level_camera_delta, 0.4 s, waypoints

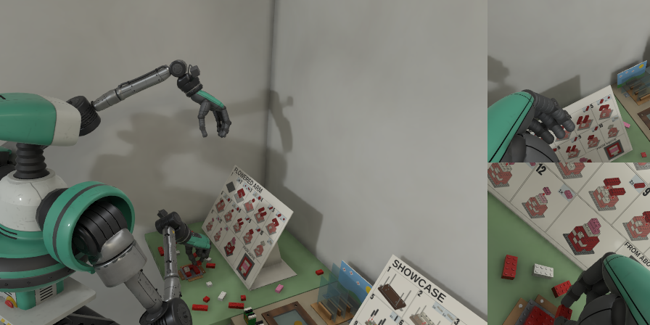R -131 833 1113, 1 100 3, 84 -2 54, 3, tips 14 34 124, 16 60 125, 7 44 64, -10 41 57, -22 41 51. L -79 379 1147, 5 94 -35, -91 -10 -40, 45, tips 15 -17 124, 21 -77 125, 4 -77 125, -13 -77 122, -28 -80 109. Base. Camera 878, 1 38 92, 100 -3 0

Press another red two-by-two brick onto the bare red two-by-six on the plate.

R489504501500509500497t501512496i502489496m500501498r499501499l500500500 L500500500500500500501t500500500i500500500m500500500l500500500 B500500500
